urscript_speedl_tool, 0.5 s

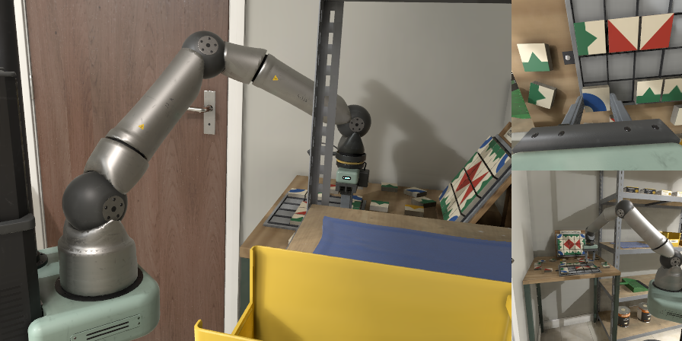R 226 406 1102, 0 100 0, 28 0 96, 47. Base. Camera 443, 1 27 96, 100 -3 0

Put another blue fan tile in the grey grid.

speedl(in_tool([0.000, 0.001, 0.032, 0.00, 0.00, 0.00]), a=5)
rq_move(113)
set_base([0.000, 0.000, 0.000])
